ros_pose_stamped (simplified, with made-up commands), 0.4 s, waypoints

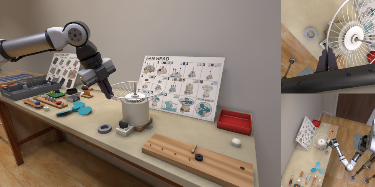R 692 64 962, 34 -12 -93, 88 -31 36, 4. Base. Camera 314 -320 1140, 79 52 -32, 54 -84 -3
pose: {position: {x: 0.6920, y: 0.0639, z: 0.9618}, orientation: {x: 0.802, y: 0.568, z: 0.107, w: 0.151}}
gripper: {position: 0.0037}
base: {forward: 0.0000, left: 0.0000, turn_left: 0.000}

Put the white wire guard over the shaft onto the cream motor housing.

pose: {position: {x: 0.6920, y: 0.0639, z: 0.9524}, orientation: {x: 0.802, y: 0.568, z: 0.108, w: 0.153}}
gripper: {position: 0.0001}
base: {forward: 0.0001, left: -0.0001, turn_left: 0.000}
